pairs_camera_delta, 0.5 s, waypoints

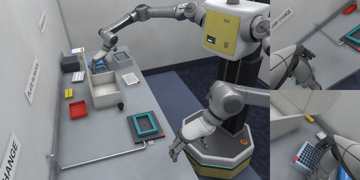R -233 -132 1499, 9 81 58, -91 30 -27, 78, tips 11 4 134, 25 98 136, 7 98 135, -11 98 131. L 192 211 772, 9 81 58, 97 -21 15, 104, tips 9 11 133, 25 -111 135, 6 -113 135, -11 -114 131. Base. Camera 769, -9 -81 -58

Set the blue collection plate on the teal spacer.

R: position x=+10 y=-33 z=-36 grip=-18 thumb thumb_x=+1 thumb_y=+22 thumb_z=-1 index index_x=-1 index_y=-11 index_z=+0 middle middle_x=+0 middle_y=-7 middle_z=-1 ring ring_x=+0 ring_y=-4 ring_z=+0 | L: position x=+0 y=+0 z=+0 thumb thumb_x=+0 thumb_y=+0 thumb_z=+0 index index_x=+0 index_y=-1 index_z=+0 middle middle_x=+0 middle_y=+0 middle_z=+0 ring ring_x=+0 ring_y=+0 ring_z=+0 | base forward=+0 left=+0 turn_left=+0.0
